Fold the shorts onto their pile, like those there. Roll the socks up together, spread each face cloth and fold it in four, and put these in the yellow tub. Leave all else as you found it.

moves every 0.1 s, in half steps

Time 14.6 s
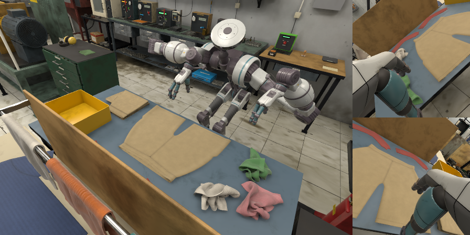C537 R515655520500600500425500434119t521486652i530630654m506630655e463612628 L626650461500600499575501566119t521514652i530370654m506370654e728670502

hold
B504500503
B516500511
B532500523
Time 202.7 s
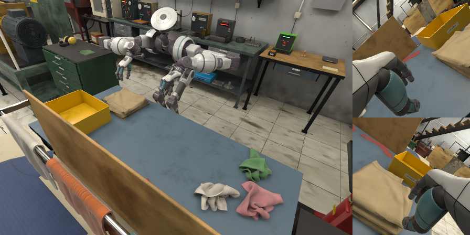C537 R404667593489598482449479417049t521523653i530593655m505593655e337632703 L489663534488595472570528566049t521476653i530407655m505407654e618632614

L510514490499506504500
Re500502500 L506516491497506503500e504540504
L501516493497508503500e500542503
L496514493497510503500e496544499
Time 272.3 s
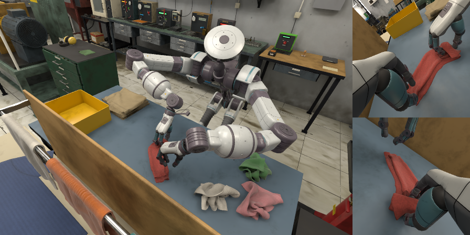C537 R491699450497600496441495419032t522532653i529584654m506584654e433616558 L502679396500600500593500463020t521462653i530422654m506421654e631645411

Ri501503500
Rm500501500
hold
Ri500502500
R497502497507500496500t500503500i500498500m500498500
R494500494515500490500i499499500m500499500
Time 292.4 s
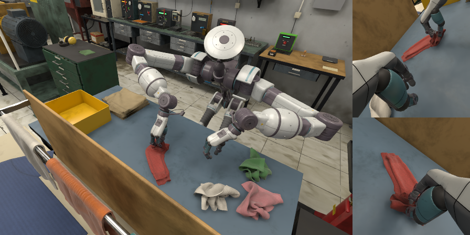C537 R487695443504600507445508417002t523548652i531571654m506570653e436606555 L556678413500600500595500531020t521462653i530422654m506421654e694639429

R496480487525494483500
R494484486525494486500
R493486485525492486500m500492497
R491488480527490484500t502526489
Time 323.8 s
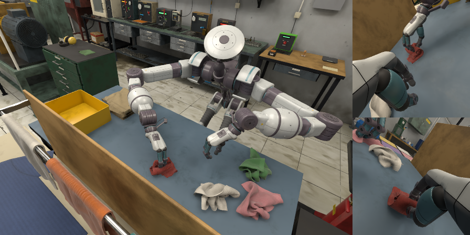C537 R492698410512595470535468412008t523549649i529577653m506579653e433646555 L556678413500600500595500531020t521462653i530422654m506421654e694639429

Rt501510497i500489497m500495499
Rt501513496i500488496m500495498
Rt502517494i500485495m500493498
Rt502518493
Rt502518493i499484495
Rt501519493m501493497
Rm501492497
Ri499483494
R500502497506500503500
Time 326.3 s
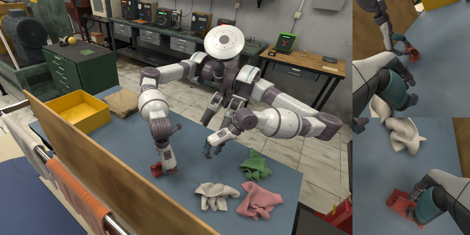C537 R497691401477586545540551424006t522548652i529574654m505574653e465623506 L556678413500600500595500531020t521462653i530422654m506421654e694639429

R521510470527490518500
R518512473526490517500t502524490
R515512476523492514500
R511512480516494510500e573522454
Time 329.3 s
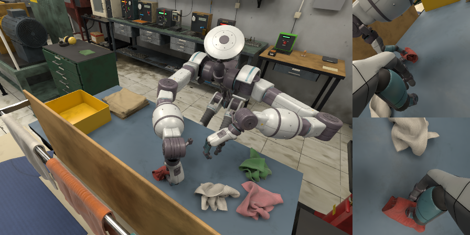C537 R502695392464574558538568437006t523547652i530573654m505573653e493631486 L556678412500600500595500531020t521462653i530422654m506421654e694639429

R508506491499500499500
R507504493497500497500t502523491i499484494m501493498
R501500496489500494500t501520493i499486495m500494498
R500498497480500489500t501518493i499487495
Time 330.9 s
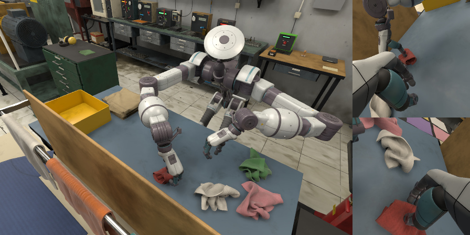C537 R506695388489598517552520417028t521532653i530580655m506581655e462640508 L556678413500600500595500531020t521462653i530422654m506421654e694639429

R497502500484502490500m500503500
R500502500
hold
Rt500501501
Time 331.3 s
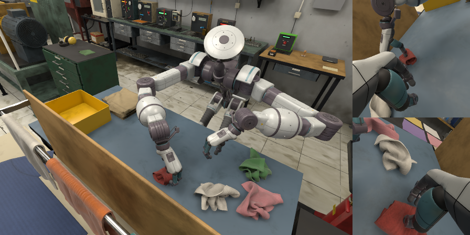C537 R506695387494599508552510415036t521528652i530584655m506584654e459643512 L556678413500600500595500531020t521462653i530422654m506421654e694639429

hold
Rt501502501
Rt501502500
Rt500502500
Rt500502500
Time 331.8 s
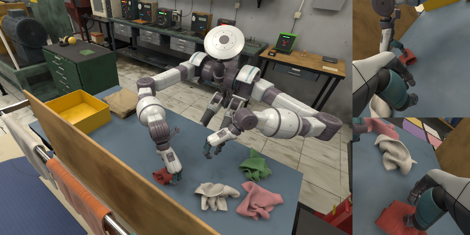C537 R506695388494599509552510415034t521531653i530584655m506584654e459643512 L556678413500600500595500531020t521462653i530422654m506421654e694639429

Rt500502500
Rt500502500
R500496500501498501500t500499500i500502500m500502500
R501488501504496501500
R503478503506496503500t500497500i500503500m500503500
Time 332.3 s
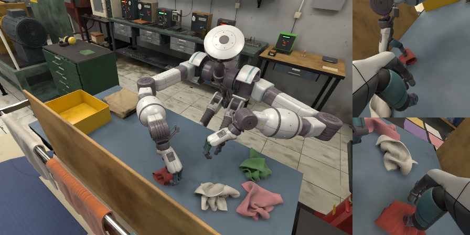C537 R506694388494599510553512416036t521530653i530586655m505586655e459642511 L556678413500600500595500531020t521462653i530422654m506421654e694639429

R501474504507496504500t500494500i500505500m500504500
R500476508t500497500i500502500m500502500
R496486513500498500500t500496500i500504500m500504500
R490494518493498496500t500499500i500502500m500502500e475500526
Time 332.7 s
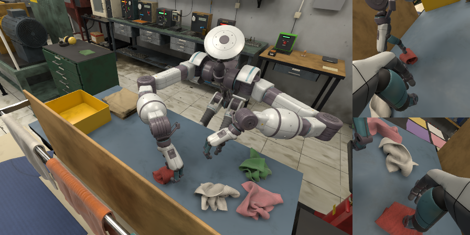C537 R506690390492599512554514417045t521526653i530590655m505590655e460639511 L557678413500600500595500531020t521462653i530422654m506421654e694639429

R483500523489498492500t500496500i500505500m500505500
R483504523487500490500t500498500i500501500m500501500
R486510520487500490500t500495500i500504500m500504500
R490516513489500492500t500493500i500506500m500506500
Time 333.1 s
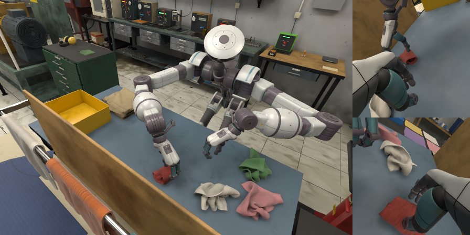C537 R503691393497600504555505417050t521523653i530593655m505593655e453643519 L556678413500600500595500531020t521462653i530422654m506421654e694639430

R494524506491500494500t500490500i500509500m500510500
R497532503494500494500t500499500i499500500m501500500
R500536503496500496500t500499500i500501500m501500500
R499534501t500497500i500503500m500503500
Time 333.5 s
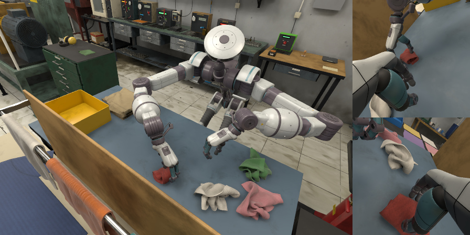C537 R503697394501600498555498417062t521517653i530599655m506599655e450648523 L556678413500600500595500531020t521462653i530422654m506421654e694639430

R499526501t500491500i500508500m500508500
R500518500t500487500i500510500m500510500
Rt501486499i500509500m500509500e497500503
Rt501489499
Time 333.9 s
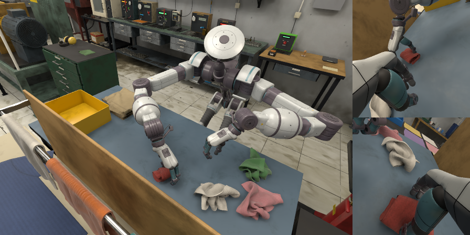C537 R503700394501600499555498417089t521502653i530610655m506610655e450650523 L556678413500600500595500531020t521462653i530422654m506421654e694639430

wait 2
Rt501500500
Rt500502500
R499500499t500503501
Rt500504501
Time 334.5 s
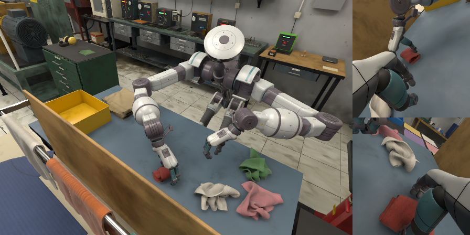C537 R503700394501600498555498417092t522499653i530612655m506612655e450650523 L556678413500600500595500531020t521462653i530422654m506421654e694639429

Rt500505501i500499500m500498500
Rt499502500i500501500m500499500
Rt499507500i500496500m500498499
Rt499501500i500499500m500498500
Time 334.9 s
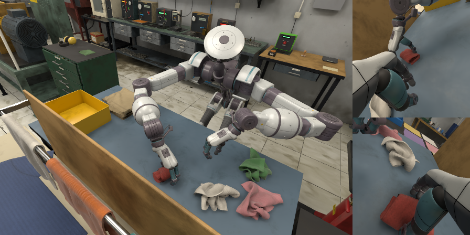C537 R502700394501600499555498417087t521504653i530611655m506610654e450650523 L556678413500600500595500531020t521462653i530422654m506421654e694639429

Rt500503500i500496500m500495500
R500500500497500500500t500504500i500496500m500495500
Rt500506500m500495500
Ri500496500m500496500
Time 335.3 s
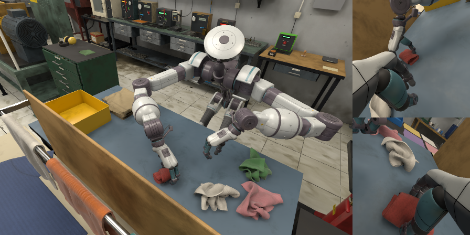C537 R502700394501600497555497417077t521508653i530606655m506605654e450650523 L556678413500600500595500531020t521462653i530422654m506421654e694639429

Rt500504500i500496500m500495500
Rt500504500i500496500
Rt500504500i500495500m500495500
Rt500504500i500495500
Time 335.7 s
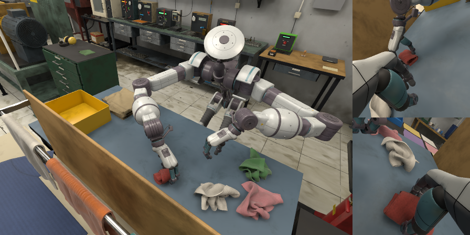C537 R502700394501600497555497417067t521513653i530601655m506599654e450650524 L556678413500600500595500531020t521462653i530422654m506421654e694639429

Rt500504500i500495500m500495500
Rt500504500i500495500
R501500499499500499500t500506500i500495500m500496500
Ri500495500m500497500
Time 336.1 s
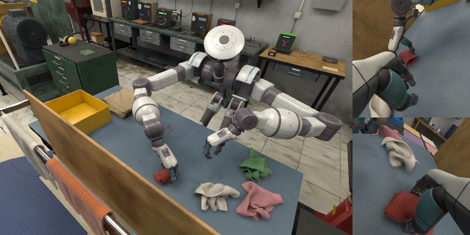C537 R503700394501600497555497417057t521517653i530594655m506594654e450650524 L556678413500600500595500531020t521462653i530422654m506421654e694639429

Rt500506500i500495500m500495500
Ri500496500
Rt500505500i500495500m500495500
R500502500499500499500t500505500
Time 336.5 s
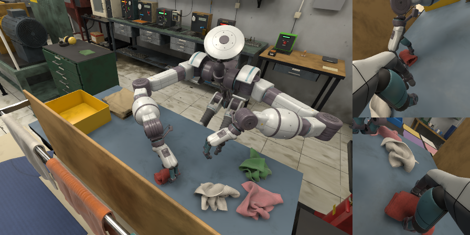C537 R503700394502600497555496417046t521523653i530589655m506589654e449650524 L556678413500600500595500531020t521462653i530422654m506421654e694639429

Rt500505500i500495500m500495500
Rt500505500
Rt500506500
Rt500506500
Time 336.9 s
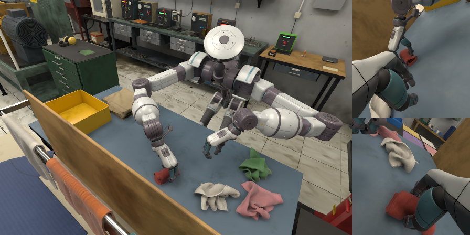C537 R503700394502600496555495417037t521527654i530585655m506585655e449651524 L556678413500600500595500531020t521462653i530422654m506421654e694639429

R500500500t500508498i500493498m500497499
Rt501516496i500487497m500493498
Rt502517496i500487497m500493498
Rt501509498i500493499m500496499
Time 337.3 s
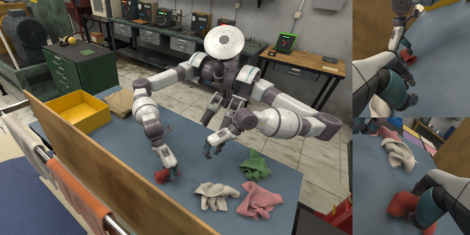C537 R503700394502600496555495417020t521538652i530576653m506580653e449651524 L556678413500600500595500531020t521462653i530422654m506421654e694639429

Rt501504499i500496499m500498500
Rt501502500i500498500
R500496500m500499501
R500488500t501500500i500501500m500501500
R500474500t500499500i500504500m500503500
R500462500t500498501i500505501
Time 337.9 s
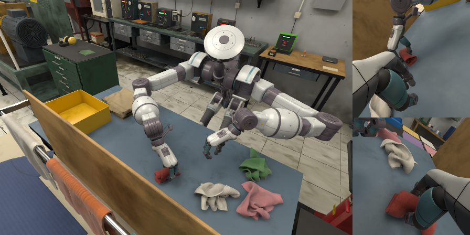C537 R503698394502600496555495417026t521534653i530579654m506581654e449650524 L556678413500600500595500531020t521462653i530422654m506421654e694639429

R499454501501502501500m500501501
R499450501e500464494
R497450503503504503500t500503500i500498500
R496452504504504501500t500507499i500495499m500498499
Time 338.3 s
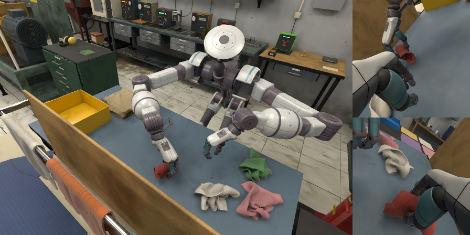C537 R502689394502600497554496416030t521533654i530583655m506583655e449644524 L556678413500600500595500531020t521462653i530422654m506421654e694639429

R497464503
R499480501t500504499
Rt500502500
Rt500501500i500499500
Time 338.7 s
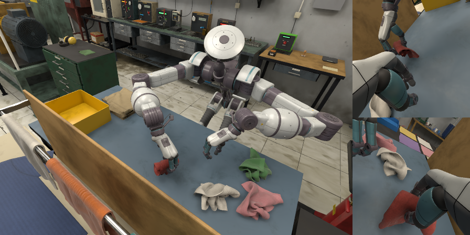C537 R502683395501600499553498415024t521536653i530580655m506582654e449641523 L556678413500600500595500531020t521462653i530422654m506421654e694639429

hold
hold
hold
hold
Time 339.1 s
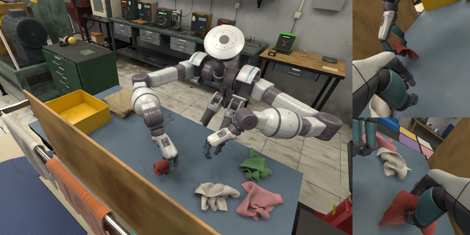C537 R502683395501600498553498415025t521536653i530580655m506582654e449641523 L556678413500600500595500531020t521462653i530422654m506421654e694639429

hold
hold
Rt501501500
R497498500500502500500
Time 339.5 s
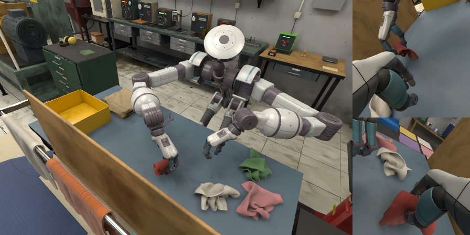C537 R502683395501600498553498415025t521536653i530580655m506582654e449641523 L556678413500600500595500531020t521462653i530422654m506421654e694639429

R492488506500504500500
R480474514501508501500
R468458524503514503500
R456448530504518501500
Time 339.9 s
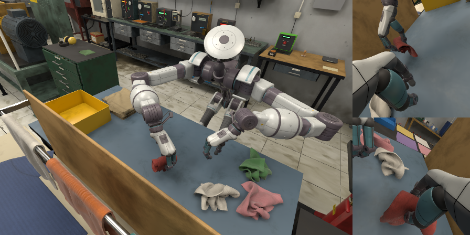C537 R498679397500600499548499412025t521535654i530580655m506581654e447638526 L556678412500600500595500531020t521462653i530422654m506421654e694639429

R447440537504520501500e475454537
R441440540506522503500e473452544
R435444543506522503500e475452545
R435452546507522501500
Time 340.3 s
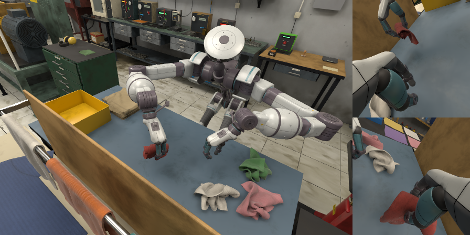C537 R487667405499600503535503406025t521535654i530580655m506581654e442630535 L556678413500600500595500531020t521462653i530422654m506421654e694639429

R431456547507522501500
R428464550507524501500
R421468552507526501500e476472555
R417470556507526501500
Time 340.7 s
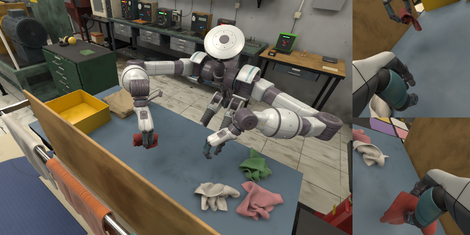C537 R474660414499600506521506402025t521535654i530580655m506581654e437624545 L556678413500600500595500531020t521462653i530422654m506421654e694639430

R414468559507526501500
R413470560507526501500
R407472560507526499500e481480562
R404474563507526499500e484478557
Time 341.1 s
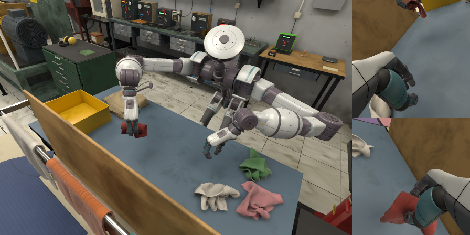C537 R455654427500599511501511401025t521535654i530580655m506581654e433621557 L556678413500600500595500531020t521462653i530422654m506421654e694639430

R403476564508528500500e485482561
R404478563507526501500e488488552
R403484564508524500500e489492548
R403484564507522499500e489492551
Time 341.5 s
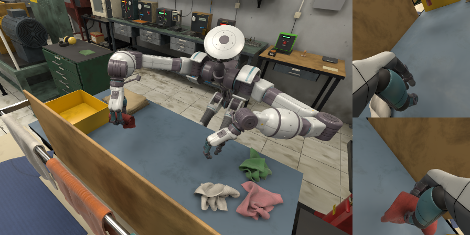C537 R435649440503599515483516403025t521535654i530580655m506581654e430618569 L556677413500600500595500531020t521462653i530422654m506421654e694639430

R403490567507522499500e491496550
R404494566507520501500e492500545
R404494563507518501500e495496540
R404498563507516499500e495500537
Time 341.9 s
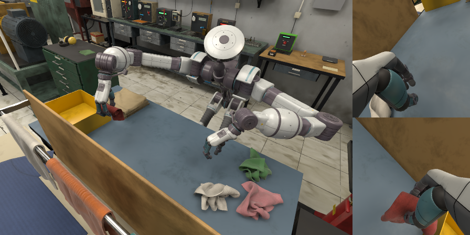C537 R416648454506598519469520407025t521535654i530580655m506581654e428618578 L556678413500600500595500531020t521462653i530422654m506421654e694639429

R403500564507514499500e496500535
R402500566507512499500e497500534
R402502569507512499500e497502531
R399500569504514499500e497502528
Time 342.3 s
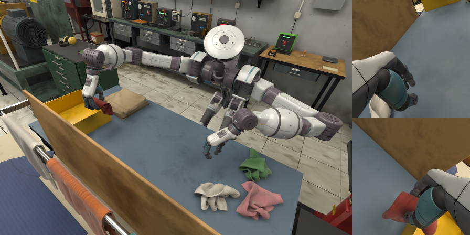C537 R396648467510597523461525411025t521535654i530580655m506581654e427618585 L556678413500600500595500531020t521462653i530422654m506421654e694639430

R399500569504512499500e499498524
R399500569507512499500
R403500567507510499500
R406502564506510500500
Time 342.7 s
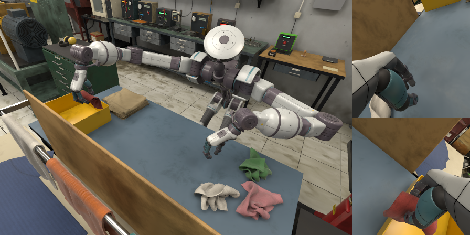C537 R376648481514596525454529416025t521535654i530580655m506581654e427618588 L556678413500600500595500532020t521462653i530422654m506421654e694639429

R407502563504510499500e501492499
R411500559504510499500
R417498556507508499500
R424502552507506499500
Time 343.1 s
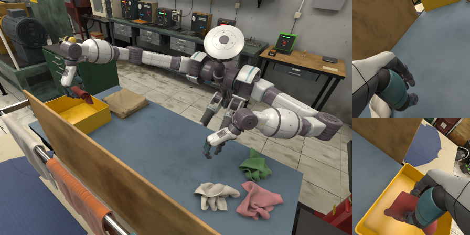C537 R360648492518595526450532419025t521535654i530580655m506581654e428617586 L556678413500600500595500531020t521462653i530422654m506421654e694639429

R431506547506506500500
R435512543506506500500
R440522542506504500500
R441532540506504500500
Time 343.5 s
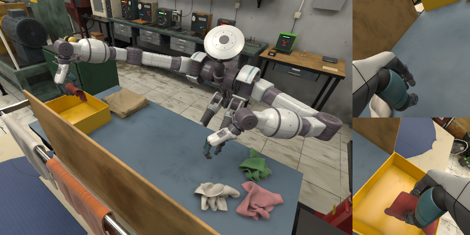C537 R345650503521593529447536423025t521535654i530580655m506581654e428616579 L556678413500600500595500531020t521462653i530422654m506421654e694639429

R445542536506504500500
R448546533504504499500
R458544526504502499500
R466538520506502500500
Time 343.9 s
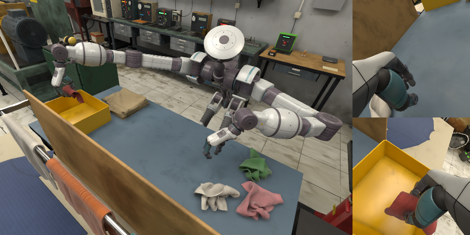C537 R335658510524592531446539425025t521535654i530580655m506581654e430618567 L556678413500600500595500531020t521462653i530422654m506421654e694639429

R480526511e523494419
R493514504e515496453
R497504503e507500487
hold
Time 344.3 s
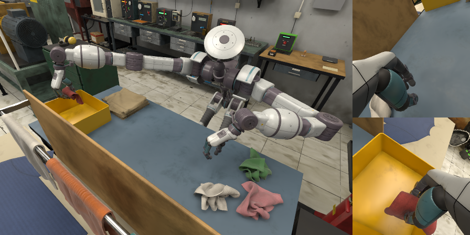C537 R333662512524592532446540426025t521535654i530580655m506581654e433617557 L556678412500600500595500531020t521462653i530422654m506421654e694639429

hold
hold
hold
hold
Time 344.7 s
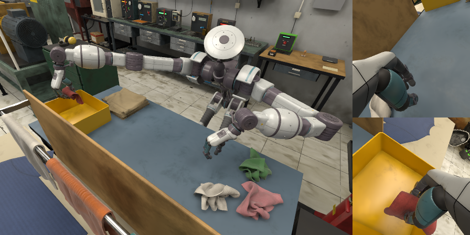C537 R332662512524592533446540426025t521535654i530580655m506581654e433617557 L556678413500600500595500531020t521462653i530422654m506421654e694639429

hold
hold
hold
hold
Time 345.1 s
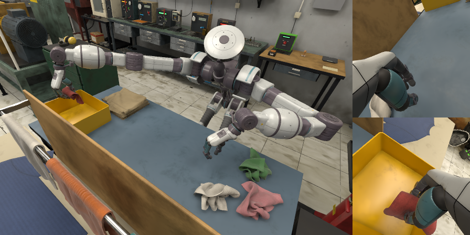C537 R332662512524592533446540426025t521535654i530580655m506581654e433617557 L556678413500600500595500531020t521462653i530422654m506421654e694639429

hold
hold
hold
hold
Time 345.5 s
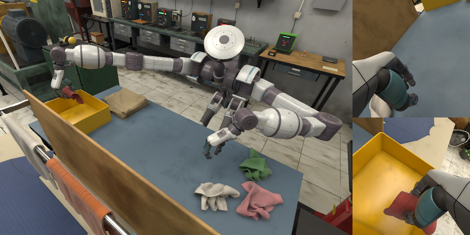C537 R332662512524592533446540426025t521535654i530580655m506581654e433617557 L556678413500600500595500531020t521462653i530422654m506421654e694639429

hold
hold
R500512500e482512555
R501526499496500501500e470526588
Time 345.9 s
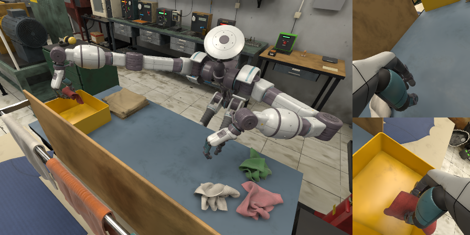C537 R332662512523592533446540426025t521535654i530580655m506581654e432618560 L556678412500600500595500531020t521462653i530422654m506421654e694639430

R504546504496500501500
R504554501492502503500
R506560500493502504500
R507558501493502504500
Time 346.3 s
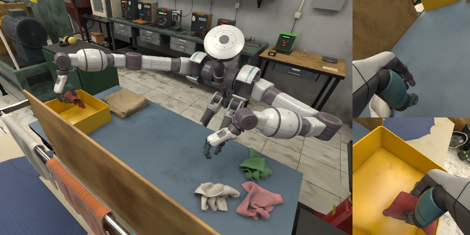C537 R333672512521593530444536425025t521535654i530580655m506581654e427625578 L556678413500600500595500531020t521462653i530422654m506421654e694639430

R507554504
R507548507
R509540508
R513534513
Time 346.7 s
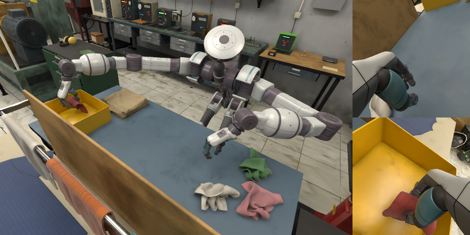C537 R335682513520594528444535425025t521535654i530580655m506581654e426631586 L556678413500600500595500531020t521462653i530422654m506421654e694639430

R516528518
R517526522499500499500
R517524522
R517524522e500508545
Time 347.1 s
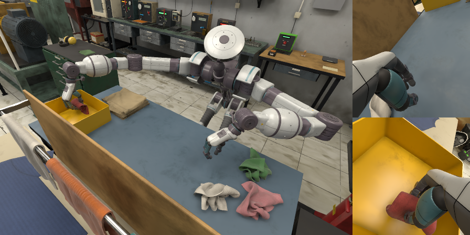C537 R338688517520594528444534425025t521535654i530580655m506581654e426634596 L556678413500600500595500531020t521462653i530422654m506421654e694639430

R519524524e499504544
R519522527501500499500e500506540
R519520527504500496500e503506531
R519520524506500494500e502504521
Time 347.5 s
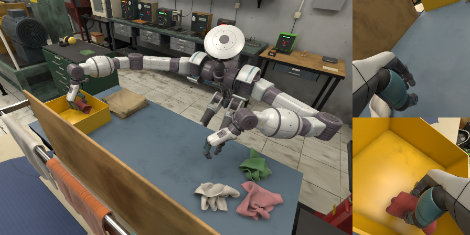C537 R341692522521594528444535425025t521535654i530580655m506581654e426635604 L556678413500600500595500531020t521462653i530422654m506421654e694639430

R513516518507500493500
R507510510507500493500
R503508500511500491500
R500508497517500489500
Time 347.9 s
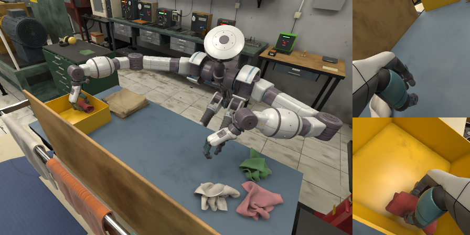C537 R344695525526591534446543427025t521535654i530580655m506581654e426636602 L556678413500600500595500531020t521462653i530422654m506421654e694639429

R497506494518500487500
R496506493518500487500
R496504496517500489500
R497502497514500491500
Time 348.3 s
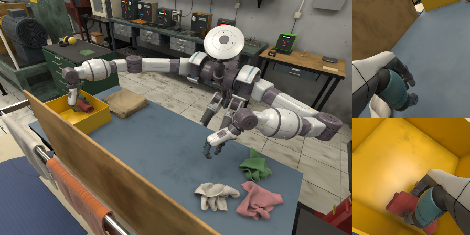C537 R344696524534583544450555433025t521535654i530580655m506581654e426635587 L556678413500600500595500532020t521462653i530422654m506421654e694639429

hold
hold
hold
hold
